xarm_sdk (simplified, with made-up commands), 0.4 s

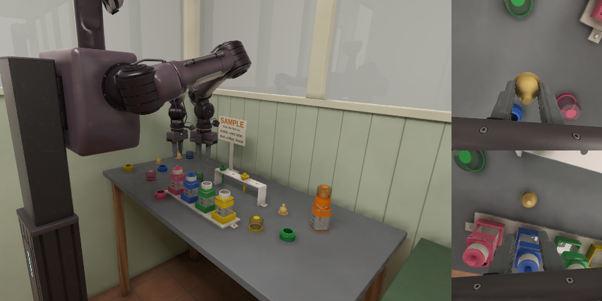R 474 -18 165, 0 0 -100, 25 -97 0, 31. L 516 216 124, 1 0 -100, -98 -21 -1, 29. Base. Camera -276 -826 518, 71 65 -27, 68 -73 4
right.set_servo_cartesian([473.9, -18.4, 165.2, -179.9, 0.1, 14.6])
right.set_gripper_position(237)
left.set_servo_cartesian([515.7, 215.8, 124.5, -179.5, 0.0, -77.8])
left.set_gripper_position(221)
base.move(0.0, 0.0, 0.0)

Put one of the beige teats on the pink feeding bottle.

right.set_servo_cartesian([544.3, -100.3, 164.5, -180.0, 0.0, 14.6])
left.set_servo_cartesian([448.5, 128.6, 177.1, -180.0, 0.0, -66.9])
left.set_gripper_position(191)
